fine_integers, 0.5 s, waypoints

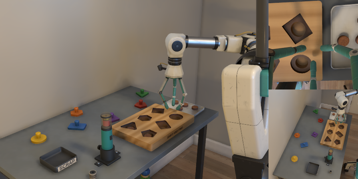R 466 -294 839, 0 1 -100, -58 -81 -1, 39, tips 0 -26 200, 23 13 199, -23 13 200. Base. Camera -184 850 1425, 57 -74 -36, -80 -61 0
46643,-29413,83925,-29844,9577,69,3948,0,-2606,19977,2253,1286,19930,-2277,1339,19964,0,0,0

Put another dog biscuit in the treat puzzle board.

47719,-38053,83353,-29606,10314,-79,3982,0,-2648,19972,2314,1356,19949,-2256,1337,19965,-2,3,1
